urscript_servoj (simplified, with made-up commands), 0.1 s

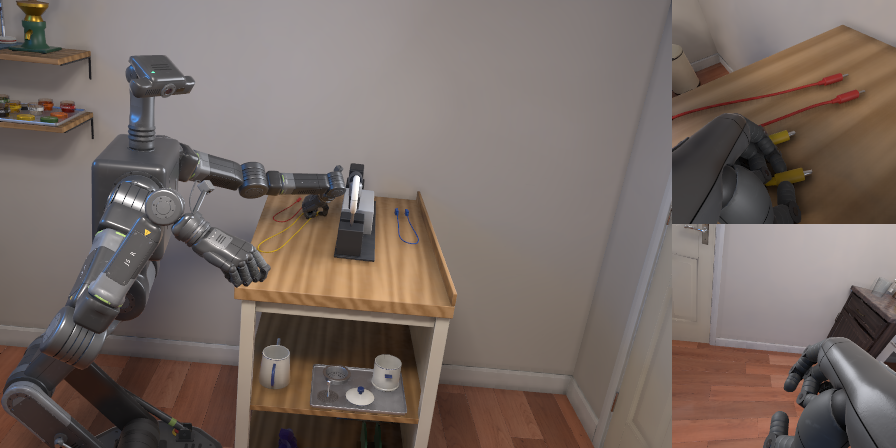R joints -19 55 74 139 74 -98 47, 285 -444 245, 36 22 -91, 83 -52 20, 11, tips 18 28 106, 18 66 108, 6 43 75, -10 40 66, -21 39 59. L joints 65 34 -31 27 1 -96 149, 522 637 -2, 28 43 -86, 91 -40 9, 1, tips 17 -34 106, 18 -58 108, 6 -43 74, -10 -40 66, -21 -39 60. Torso joints 306. Base. Camera 286 -1594 812, 13 93 -35, 99 -10 9
right: servoj([-0.3311, 0.9660, 1.2884, 2.4220, 1.2966, -1.7048, 0.8285])
right: rq_move(225)
right: set_thumb([0.018, 0.028, 0.106])
right: set_index([0.018, 0.066, 0.108])
right: set_middle([0.006, 0.043, 0.075])
right: set_ring([-0.010, 0.040, 0.066])
right: set_little([-0.021, 0.039, 0.059])
left: servoj([1.1341, 0.5849, -0.5324, 0.4684, 0.0104, -1.6712, 2.5988])
left: rq_move(252)
left: set_thumb([0.017, -0.034, 0.106])
left: set_index([0.018, -0.058, 0.108])
left: set_middle([0.006, -0.043, 0.074])
left: set_ring([-0.010, -0.040, 0.066])
left: set_little([-0.021, -0.039, 0.060])
set_torso([0.306])
set_base([0.000, 0.000, 0.0000])

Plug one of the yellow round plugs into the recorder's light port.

right: set_middle([0.006, 0.044, 0.075])
right: set_ring([-0.010, 0.040, 0.065])
left: servoj([1.1342, 0.5845, -0.5326, 0.4669, 0.0104, -1.6695, 2.5995])
left: rq_move(255)
left: set_thumb([0.019, -0.048, 0.098])
left: set_index([0.021, -0.045, 0.100])
left: set_middle([0.006, -0.043, 0.072])
left: set_ring([-0.010, -0.040, 0.064])
left: set_little([-0.021, -0.039, 0.058])
